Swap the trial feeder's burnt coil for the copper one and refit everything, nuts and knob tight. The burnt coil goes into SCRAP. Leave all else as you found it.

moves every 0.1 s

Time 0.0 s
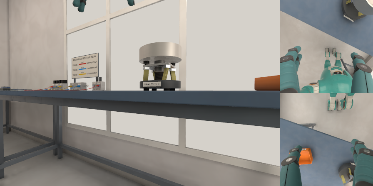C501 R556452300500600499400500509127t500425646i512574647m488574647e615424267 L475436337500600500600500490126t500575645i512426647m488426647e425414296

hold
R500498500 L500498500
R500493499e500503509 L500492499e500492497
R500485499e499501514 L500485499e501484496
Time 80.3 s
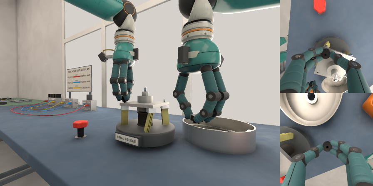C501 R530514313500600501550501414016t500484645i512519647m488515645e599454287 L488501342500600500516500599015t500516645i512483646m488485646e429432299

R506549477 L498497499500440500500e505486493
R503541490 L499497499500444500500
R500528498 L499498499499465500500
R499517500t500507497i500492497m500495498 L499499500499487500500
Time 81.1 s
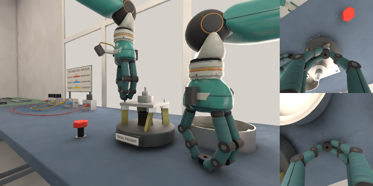C501 R531530309500600500550500414020t500482645i512520646m488516645e602464287 L488500342500600500453500588015t500516645i512483646m488484646e430428297

R501501500 Lt500487495i500509497m500509497
Rt500499500 Lt500489496i500508497m500508497
Rt500498500i500499500m500502501 Lt500491497i500506498m500506498
Rt500498500 Lt500490496i500507498m500507498
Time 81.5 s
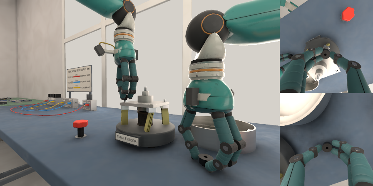C501 R531531309500600500550500414024t500480645i512522646m488519646e602464287 L488500342500600500453500589015t500516645i512483646m488484646e430428297

R500498500t500498500i500499500m500502501 L500499500t500488495i500508497m500509497
R500490500 L499493500t500487495i500509497
R500478500501502500500t500494500i500504500m500506500e499485498 L497487502t500489496i500508497m500508497
R503464502500512500500t500486500i500513500m500514500e501476495 L489488512
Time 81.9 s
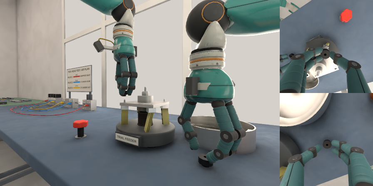C501 R531524309500600501548501412029t500476645i512522646m488522646e602461286 L487496343500600500454500589015t500516645i512483646m488484646e430427296

R507455507500523500500t500486500i500514500m500514500 L480496521
R517458518500528500500 L473508528
R528466528500529500500i500505500 L470519531
R539472537499530500500 L468533532
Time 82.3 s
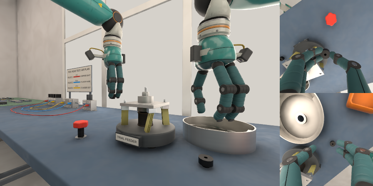C501 R540508318500600501508501400054t500464645i512535646m488534646e605452283 L475501355501600500454501589015t500516645i512483646m488484646e427432299

R543475542499530500500 L468543532
R541479541500529500500 L472544529
R536482536500529500500e500492497 L477541523
R528486526500529499500 L487537513t500488495i500509497m500509497
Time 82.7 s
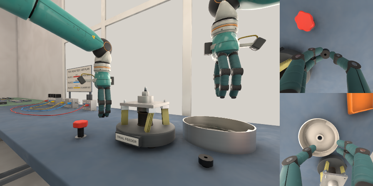C501 R557499335500600499465499406054t500464645i512535646m488535646e607450280 L464519366501600499454501589015t500516645i512483646m488484646e426444304

R518491516501527499500 L495534505
R508496508501517499500 L499525501
L500516500t500491497i500507498m500507498
L500507500t500497499i500502499m500502499
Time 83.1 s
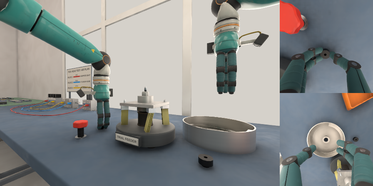C501 R560497338501600500446500416054t500464645i512535646m488535646e606448281 L464529366501600500454500589015t500516645i512483646m488484646e426450306

L500503500t500501500i500499500m500499500
Lt500502500i500498500m500498500
Lt500503500i500497500m500497500
Lt500503500i500496500m500496500
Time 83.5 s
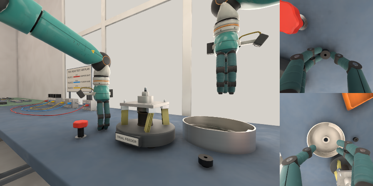C501 R560497338501600500446500416054t500464645i512535646m488535646e606448281 L464529366501600500454500589020t500518645i512480646m488482646e426451306

Lt500503500
Lt500504500
Li500499500m500499500
L500499500
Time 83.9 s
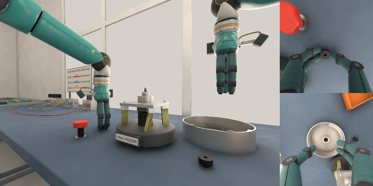C501 R560497338501600500447500415054t500464645i512535646m488535646e606448281 L464529366500600500454500589025t500521645i512478646m488479646e426451306

L500491500
Re500500500 L501480500t500506500i500495500m500495500e502488497
L504464498t500513500i500486500m500487500
L509451496t500513500i500488500m500486500
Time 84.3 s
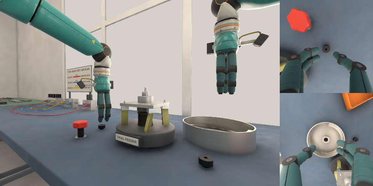C501 R560497338501600500447500415054t500464645i512535646m488535646e606449281 L465518366501600500454500589040t500529645i512471646m488473646e426446304

L517445491
L526446486m500495500
L534451481
L540457478
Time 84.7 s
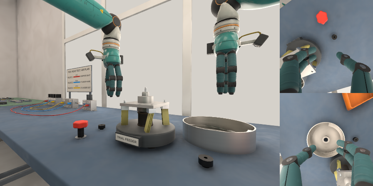C501 R560497338501600500447500415054t500464645i512535646m488535646e606449281 L477496359501600500454500589053t500535645i512466646m488466646e430435301

L546465475
L549475473e529482493
L547488474
L542499477
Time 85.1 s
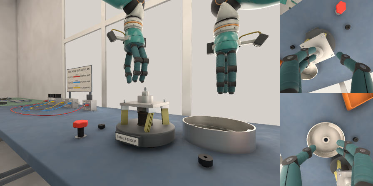C501 R560497338501600500447500415054t500464645i512535646m488535646e606449281 L496487349500600500454500589053t500536645i512466646m488465646e441427298

L530504483
L518506490
R500500500 L508504496
L502502499
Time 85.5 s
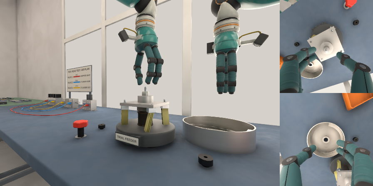C501 R560497338501600500447501415054t500464645i512535646m488535646e606449281 L504489345500600500454500589053t500536645i512466646m488465646e446427298

hold
hold
L500507500
L500514501
L500522501
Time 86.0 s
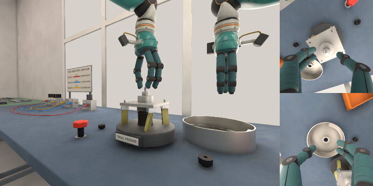C501 R560497338501600500447500415054t500464645i512535646m488535646e606449281 L504493345500600500454500589053t500536645i512466646m488465646e446428298

L500526501t500496500i500504500m500504500
L500523501t500493500i500507500m500507500
L500515500t500492499i500506499m500506499
L500507500t500498500i500502500m500502500
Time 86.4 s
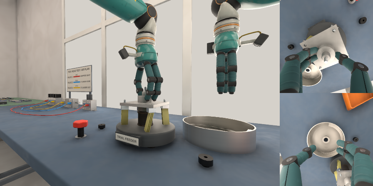C501 R560497338501600500447500415054t500464645i512535646m488535646e606449281 L504501345500600500454500589043t500530645i512471646m488471646e445432300

Li500504500m500505500
Lt500493499i500505500m500505500
Lt500480495i500514497m500514497
Lt500469488i500522493m500522493
Lt500469487i500523492m500523492
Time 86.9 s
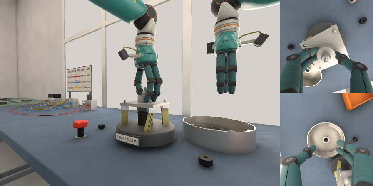C501 R560497338501600500447500415054t500464645i512535646m488535646e606449281 L503502345500600500454500589039t500528645i512472646m488472646e445432300

L500499500t500468486i500525491m500525491
L500494499t500469487i500525492
R499500500 L500486500
R491500501 L499472500
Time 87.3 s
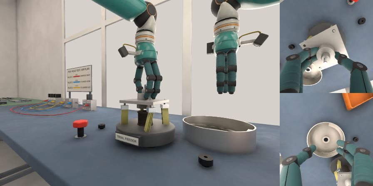C501 R559497338501600500447500416054t500464645i512535646m488535646e606448281 L503498345500600500454500589038t500528645i512472646m488472646e445431300

R481501502 L497464500
R465502504e479498513 L488466501
R452503506e469497519 L478477502e485489493
R443503508e460499522 L462489503e471490493
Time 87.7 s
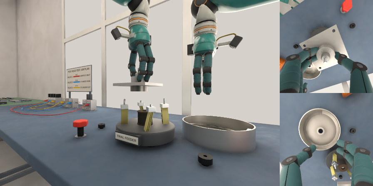C501 R543498340501600500447500415054t500464645i512535646m488535646e597448286 L497487346500600500454500589038t500528645i512472646m488472646e442426297

R439503508e455500521 L449497503e458494493
R437504508500500501500e451501519 L440503503e452499492
R439504507e449502516 L438504503e453501490
R446503506e451503512 L438503504e455503488
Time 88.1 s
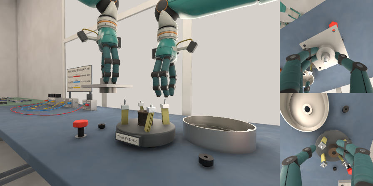C501 R517500343501600499447500416054t500464645i512535646m488535646e576448294 L472489347501600500454500589038t500528645i512472646m488472646e423426293

R454502505e456502508 L439503504e458505487
R467503504 L444505503e464507488
R479501503 L453503502500500501500e472505489
R491500501 L466501501
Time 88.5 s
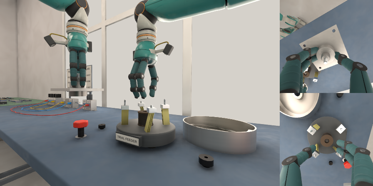C501 R505500345501600500446500416054t500464645i512535646m488535646e561449297 L451491348501600500454501589038t500528645i512472646m488472646e407428288

R497500500 L479499501
L490499500
L497499500
hold
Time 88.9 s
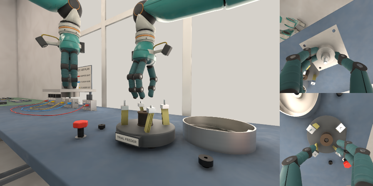C501 R504501345501600500447500416054t500464645i512535646m488535646e560449297 L445492348500600500454500589038t500528645i512472646m488472646e403429286

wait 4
L501497499
hold
hold
L500498500
hold
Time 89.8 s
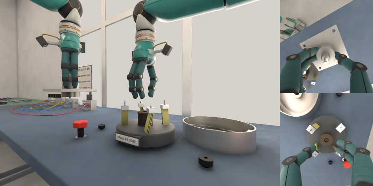C501 R504501345501600500447500416054t500464645i512535646m488535646e560449297 L445492348500600500454500589038t500528645i512472646m488472646e403429286

R501504500
R501512500
R501523500
R500532500
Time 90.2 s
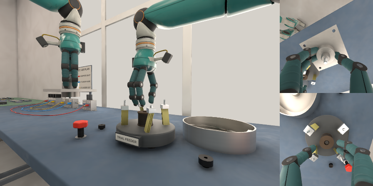C501 R504508345501600500446500416054t500464645i512535646m488535646e561452297 L445492348500600500454500589038t500528645i512472646m488472646e403429286

R500532500t500508500i500492500m500492500
R500525500t500503500i500498500m500498500
R500514500t500513498i500490499m500490499
R500506500t500504500i500495500m500495500
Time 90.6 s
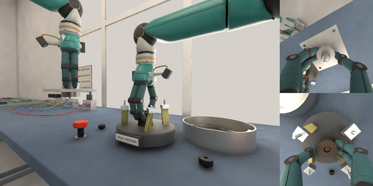C501 R504517345500600500447500415042t500471645i512529646m488529646e562458298 L445492348500600500454500589038t500528645i512472646m488472646e403429286

Rt500504500
Rt500507499i500495499m500495499
Rt500520494i500486496m500486496
Rt500530488i500477493m500477493
Rt500530487i500476492m500477492
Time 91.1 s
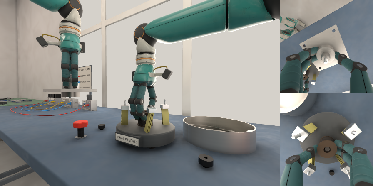C501 R504517345500600500447500415038t500473645i512528646m488528646e562458298 L445492348500600500454500589038t500528645i512472646m488472646e403429286

R500496499t500531487i500475492m500475492
R500488499
R500472499
R501454499e496474495
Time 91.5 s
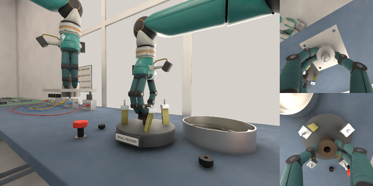C501 R504509345500600500447500415038t500473645i512528646m488527646e562456298 L445492348500600500454500589038t500528645i512472646m488472646e403429286

R503445497e497470493
R507446494e500473493
R514458489e511477493
R522475483
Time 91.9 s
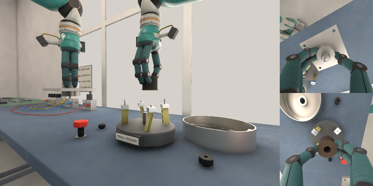C501 R508489342501600500447500415038t500473645i512528646m488527646e564444295 L445491348500600500454500589038t500528645i512472646m488472646e404429287

R532491476
R542502469
R549512464
R552516461e563504476
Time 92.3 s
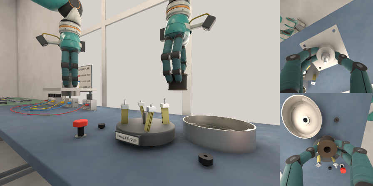C501 R527491328500600500447501416038t500473645i512528646m488527646e586443290 L445491348500600500454500589038t500528645i512472646m488472646e403429286

R553517459e560503470
R553517459e557507466
R553518460e552508462
R554518460500500499500e550507455
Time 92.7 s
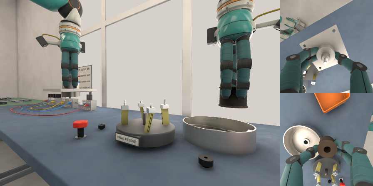C501 R547499313500600500446500416038t500473645i512528646m488527646e611446275 L445492348500600500454500589038t500528645i512472646m488472646e403429286

R554518460e545506450
R554517460e542505443
R551516461
R547514464
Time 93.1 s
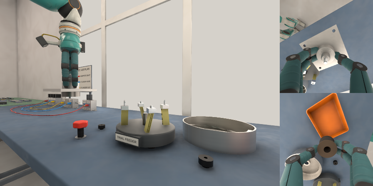C501 R572508294501600500446501416038t500473645i512528646m488527646e630449252 L445492348500600500454500589038t500528645i512472646m488472646e403429286

R538512472
R526508481
R515504489
hold
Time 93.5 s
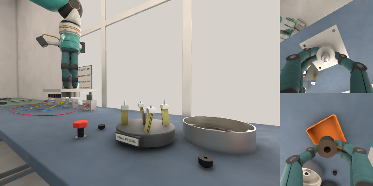C501 R582511287500600500446500416038t500473645i512528646m488527646e635449235 L445492348500600500454500589038t500528645i512472646m488472646e403429286

R501499499
hold
hold
R500508499
R500518498
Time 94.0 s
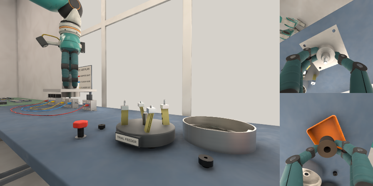C501 R582512287501600500446500416038t500473645i512528646m488527646e635450235 L445492348500600500454500589038t500528645i512472646m488472646e403429286

R499527497
R499530497
R499524497
R499515498t500523492i500481495m500482495
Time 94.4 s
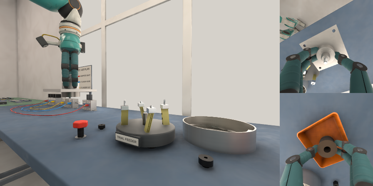C501 R582524286501600500446500416038t500473645i512528646m488527646e636452236 L445492348500600500454500589038t500528645i512472646m488472646e403429286

R500506499t500508498i500493499m500494499
R500502499t500499500i500501500m500501500
Rt500498500i500502500m500502500
Rt500498500i500503500m500503500
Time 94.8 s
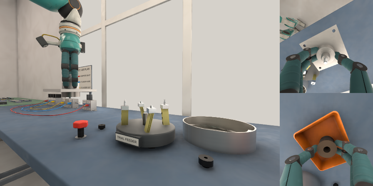C501 R582526286500600500446500416043t500470645i512530646m488529646e636453237 L445492348500600500454500589038t500528645i512472646m488472646e403429286

Rt500497500i500504500m500503500
Rm500503500
Ri500502500
Rt500498500
Rt500499500
hold
R500498500
R500490500
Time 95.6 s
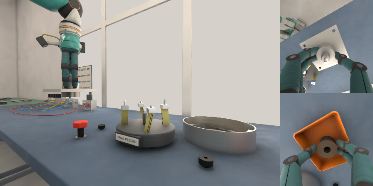C501 R582526286500600500446500416049t500467645i512533646m488532646e636453237 L445492348500600500454500589038t500528645i512472646m488472646e403429286

R501479500
R502466501t500499500
R506459503t500497500i500502500m500502500
R516466511
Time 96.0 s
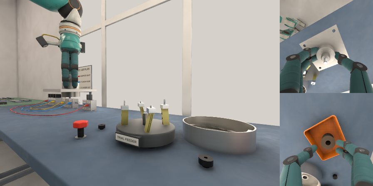C501 R583513287501600500446500416050t500466645i512533646m488533646e636450234 L445492348500600500454500589038t500528645i512472646m488472646e403429286

R528479520500501500500
R540493530
R549502537
R554506539500501499500
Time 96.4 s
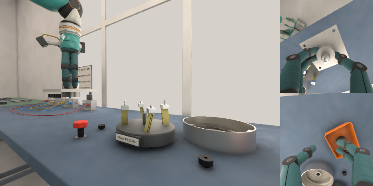C501 R598508299500600500446500416053t500464645i512534646m488534646e636450234 L445492348500600500454500589038t500528645i512472646m488472646e403429286

R555506540500501499500e497503516
R554506540
R554506541500501499500
R554507540
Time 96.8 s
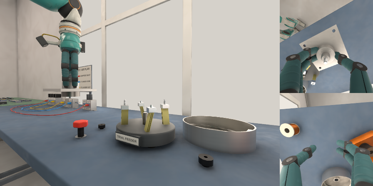C501 R621510317500600499444499417053t500464645i512535646m488534646e634452244 L445491348500600500454500589038t500528645i512472646m488472646e403429287

R554507540
R549506537501501499500
R542505532
R531504524
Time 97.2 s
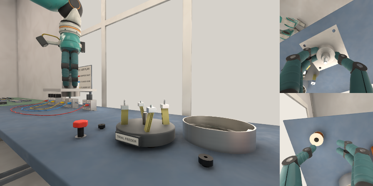C501 R642512333500600499443499418053t500464645i512535646m488534646e628458260 L445491348500600500454500589038t500528645i512472646m488472646e403429286

R521503516
R511502509
R503500503500501499500
hold
